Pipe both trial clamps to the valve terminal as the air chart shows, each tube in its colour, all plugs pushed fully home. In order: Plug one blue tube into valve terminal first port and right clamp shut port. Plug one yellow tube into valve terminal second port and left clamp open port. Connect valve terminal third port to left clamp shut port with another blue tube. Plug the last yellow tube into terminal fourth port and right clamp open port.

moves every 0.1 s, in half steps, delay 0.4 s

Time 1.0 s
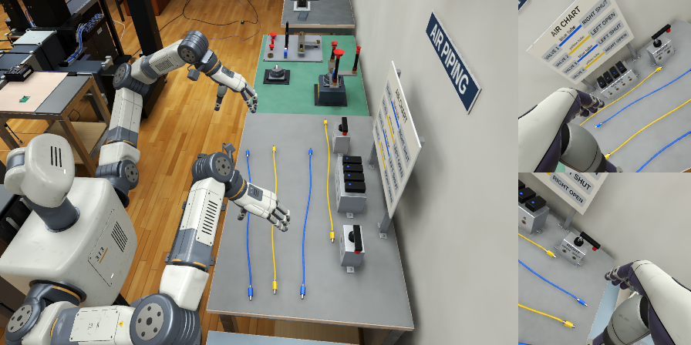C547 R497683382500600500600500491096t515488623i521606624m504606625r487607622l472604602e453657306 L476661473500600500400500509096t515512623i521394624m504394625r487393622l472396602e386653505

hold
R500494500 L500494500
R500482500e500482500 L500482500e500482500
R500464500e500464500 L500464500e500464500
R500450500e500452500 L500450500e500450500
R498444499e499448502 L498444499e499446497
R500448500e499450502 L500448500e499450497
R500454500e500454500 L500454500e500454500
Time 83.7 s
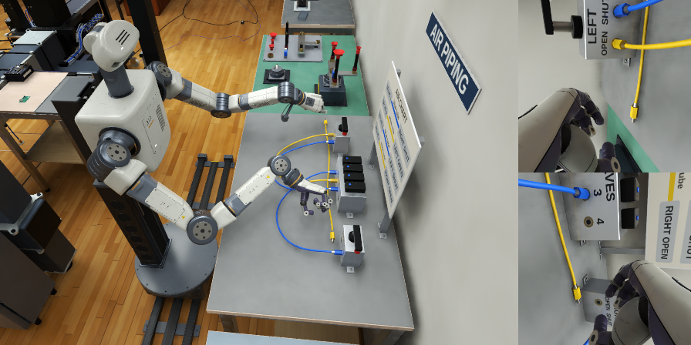C547 R543738422515572432598498520015t518526607i517568608m506543574r490540566l479539559e446725404 L557738572526569567408497538015t517474607i517432608m506456574r490460566l478461559e449728571

R538538499498516500500 L542540494498482498500
R522524500500510500500 L526524496500490498500
R510510499 L512510497500496498500
hold
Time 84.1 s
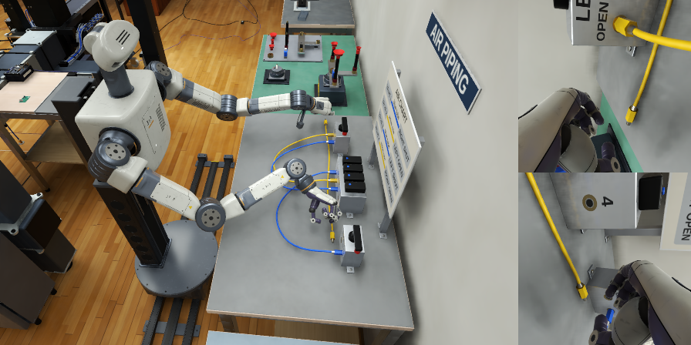C547 R550747418498571430600500497015t518526607i517568608m506543574r490540566l479539559e452721414 L566747574511571570401499517015t517474607i517432608m506456574r490460566l478461559e457725561

hold
hold
hold
hold
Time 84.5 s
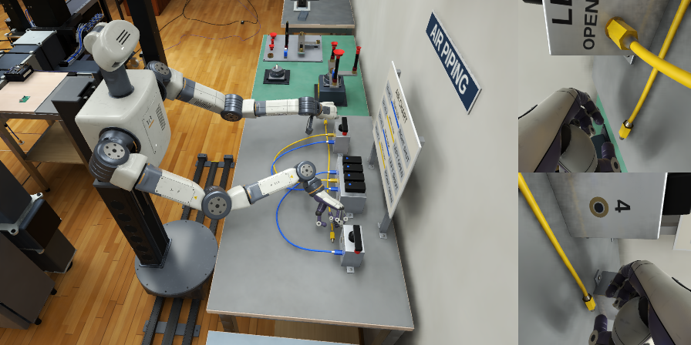C547 R554751418493571430600501491015t518526607i517568608m506543574r490540566l479539559e457716421 L571751574506571570400499509015t517474607i517432608m506456574r490460566l478461559e463720555

R502516500498500500500
R506532497
R506540497
R502536500 L500502500
R494526503
R488514501
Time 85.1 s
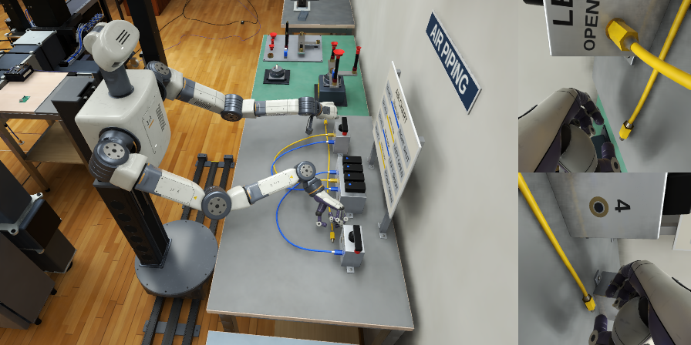C547 R554752417493571430600500491015t518526607i517568608m506543574r490540566l479539559e457716422 L571751574507571570400500510015t517474607i517432608m506456574r490460566l478461559e463720555

R478504502500500498500
R470500503
R476482498
R489464493
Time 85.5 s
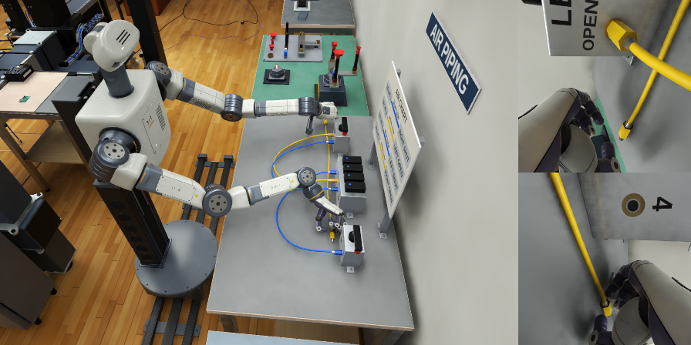C547 R555759417493570429600501491015t518526607i517568608m506543574r490540566l479539559e457716424 L571751574507571570400500510015t517474607i517432608m506456574r490460566l478461559e463720555

R505456486
R512462479
R510476483
hold
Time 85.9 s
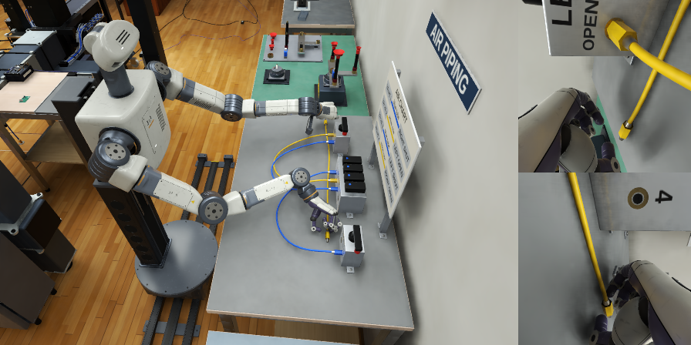C547 R550759417494570429600500491015t517526607i517568608m506543574r490540566l479539559e453721420 L571751574507571570400500510015t517474607i517432608m506456574r490460566l478461559e463720555

hold
R500500500
hold
R502508500500500502500 L500506500502500502500
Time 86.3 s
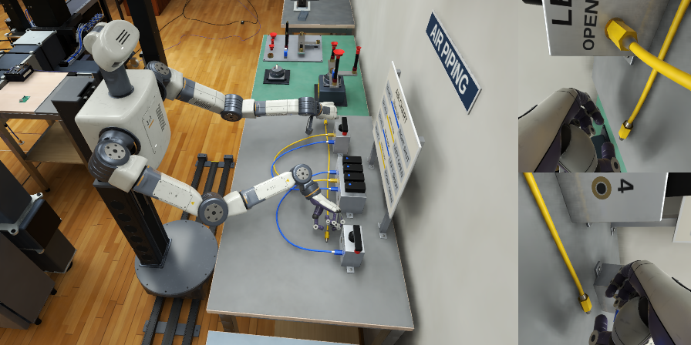C547 R551751414494571429600499491015t517526607i517568608m506543574r490540566l479539559e454719417 L571751574507571570400500510015t517474607i517432608m506456574r490460566l478461559e463720555

R504520500501502506500 L502520500502498504500
R504532500501504508500 L504532498501498506500
R506538499501504506500 L504542498501498506500
R504536498500502504500 L502538500503500506500
R502528500 L500528500
R500516500 L500514500500500500500
